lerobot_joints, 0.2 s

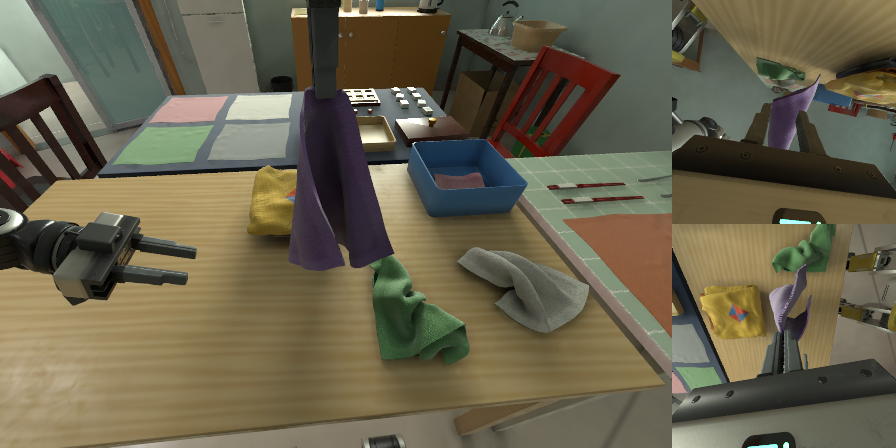R joints 129 15 -97 82 -56 98 149, 412 -26 1139, 4 0 -100, -99 -15 -4, 4. L joints 63 76 -83 104 154 -58 -97, 376 193 908, -2 -93 -36, 100 -2 -1, 36. Torso joints 359. Base. Head -6 46. Camera 120 -8 1233, 69 -7 -72, -10 -99 0
{"right_j1.pos": 128.6, "right_j2.pos": 15.2, "right_j3.pos": -97.0, "right_j4.pos": 82.1, "right_j5.pos": -55.6, "right_j6.pos": 97.7, "right_j7.pos": 148.5, "right_grip.pos": 4, "left_j1.pos": 62.6, "left_j2.pos": 75.8, "left_j3.pos": -83.1, "left_j4.pos": 104.2, "left_j5.pos": 154.1, "left_j6.pos": -57.9, "left_j7.pos": -97.4, "left_grip.pos": 33, "t1.pos": 358.9, "forward.pos": 0.0, "left.pos": 0.0, "turn_left.pos": 0.0, "pan.pos": -5.8, "tilt.pos": 45.7}

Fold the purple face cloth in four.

{"right_j1.pos": 128.7, "right_j2.pos": 14.1, "right_j3.pos": -97.2, "right_j4.pos": 82.7, "right_j5.pos": -55.3, "right_j6.pos": 96.7, "right_j7.pos": 151.3, "right_grip.pos": 0, "left_j1.pos": 62.7, "left_j2.pos": 75.2, "left_j3.pos": -84.4, "left_j4.pos": 104.0, "left_j5.pos": 156.8, "left_j6.pos": -57.4, "left_j7.pos": -99.8, "left_grip.pos": 33, "t1.pos": 359.3, "forward.pos": -0.1, "left.pos": 0.0, "turn_left.pos": 0.0, "pan.pos": -5.8, "tilt.pos": 45.7}
